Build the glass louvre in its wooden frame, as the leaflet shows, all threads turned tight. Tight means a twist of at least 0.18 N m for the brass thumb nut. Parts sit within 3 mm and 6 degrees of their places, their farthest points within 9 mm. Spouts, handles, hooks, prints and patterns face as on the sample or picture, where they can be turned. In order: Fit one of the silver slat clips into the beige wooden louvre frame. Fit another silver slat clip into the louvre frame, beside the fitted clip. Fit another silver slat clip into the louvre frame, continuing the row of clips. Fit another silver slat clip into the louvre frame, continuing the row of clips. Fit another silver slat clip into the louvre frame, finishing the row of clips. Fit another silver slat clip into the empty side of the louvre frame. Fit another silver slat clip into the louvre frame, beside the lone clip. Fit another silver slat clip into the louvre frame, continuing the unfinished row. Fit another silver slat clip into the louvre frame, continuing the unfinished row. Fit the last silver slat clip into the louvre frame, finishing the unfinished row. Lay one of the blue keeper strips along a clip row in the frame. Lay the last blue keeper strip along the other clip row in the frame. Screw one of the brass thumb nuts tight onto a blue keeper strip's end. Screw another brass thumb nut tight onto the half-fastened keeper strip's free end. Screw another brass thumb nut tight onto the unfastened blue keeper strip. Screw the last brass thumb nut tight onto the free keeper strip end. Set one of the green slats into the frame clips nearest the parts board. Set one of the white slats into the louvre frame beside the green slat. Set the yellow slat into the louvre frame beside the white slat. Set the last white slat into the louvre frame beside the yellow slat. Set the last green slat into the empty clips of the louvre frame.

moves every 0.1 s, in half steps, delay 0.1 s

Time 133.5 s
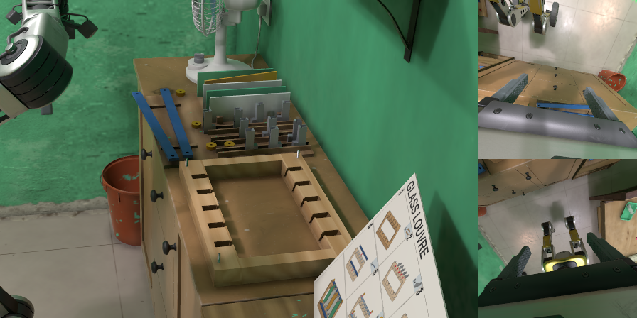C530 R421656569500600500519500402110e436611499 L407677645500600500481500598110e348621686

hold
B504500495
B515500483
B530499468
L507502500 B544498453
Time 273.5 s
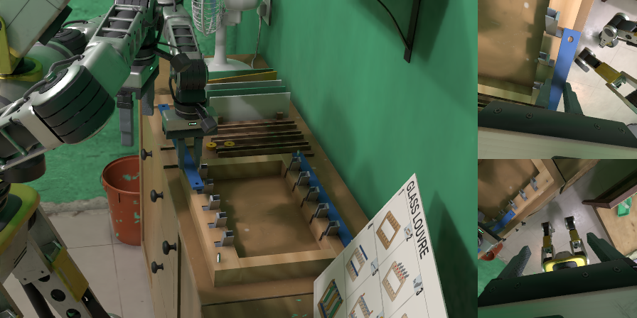C530 R467656544500600500483500402110e455610473 L486710602500600500404500470023e469645671

L534496393499504498500
L534496393499504498500e565488399
L534496393499504498500e554488397
L534496396499504498500
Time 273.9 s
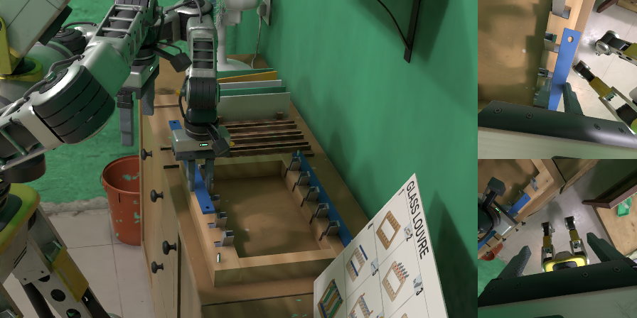C530 R467656544500600500483500402110e455610473 L494710579500600500404500473023e486642650

L529500403500504500500
L522510432
L513520462
L506518487
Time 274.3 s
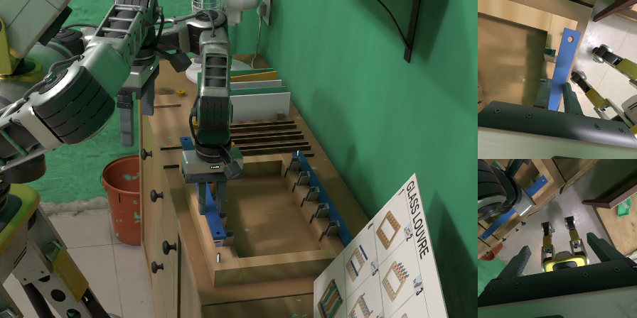C530 R467656543500600500483500402110e455610473 L500710560500600501403500475023e493643630

L502512496
L501506502
hold
hold
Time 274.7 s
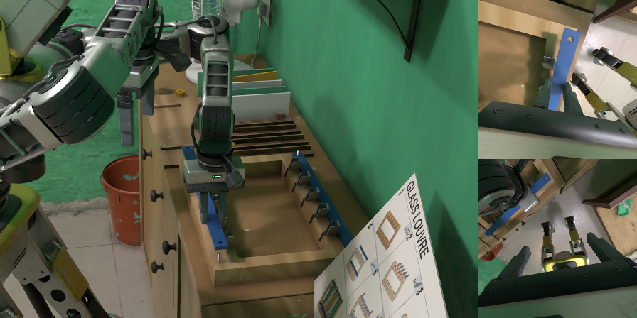C530 R467656544500600500483500402110e455610473 L500713558500600500403500475023e494644628

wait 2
L498500501
L497504502
L497508502498500501500
L498512501
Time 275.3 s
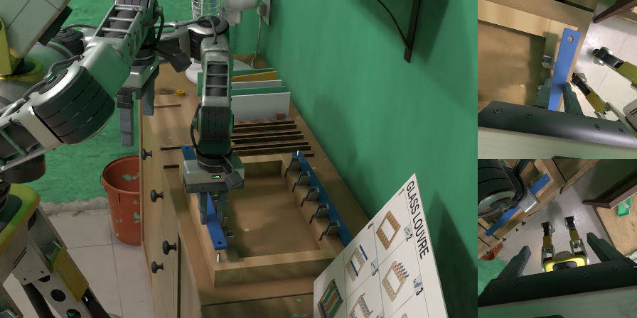C530 R467656544500600500483500402110e455611473 L500714558500600500403500475023e494644628

L500512500
L500512500
L500510500
L500510500
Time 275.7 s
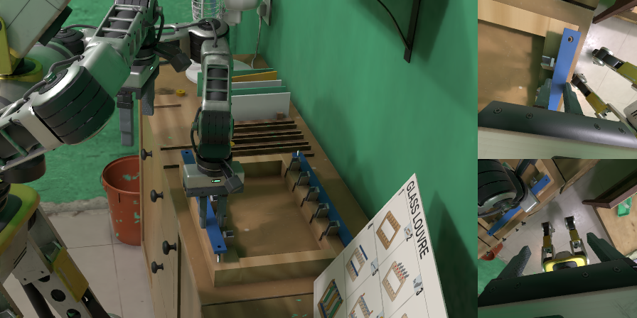C530 R467656544500600500483500402110e455611473 L500716558499600499403499475023e494646629

L500512500
L500512500
L500510500
L500510500
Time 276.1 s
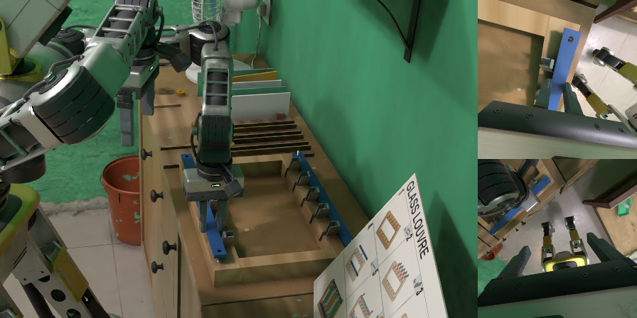C530 R467656544500600500483500402110e455611473 L500719558499600499403499475023e494647629

L500512500
L500512500
L500512500
L498512501
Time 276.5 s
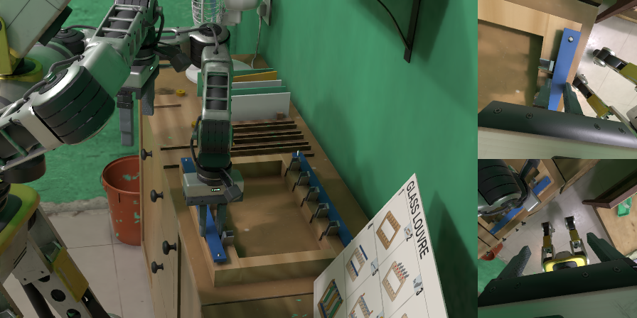C530 R467656544500600500483500402110e455610473 L500721558500600499403499475023e494649628

L498510501
L500508500
L502506499
hold
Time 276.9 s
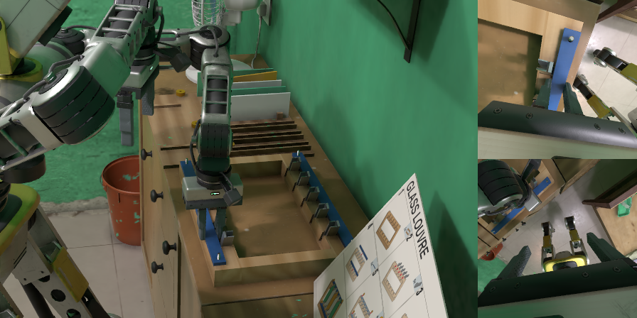C530 R466656544500600500483500402110e455610473 L500723558500600499403499475023e494650628

hold
L500500500
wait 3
L500500500500500500510
L500500500500500500509
hold
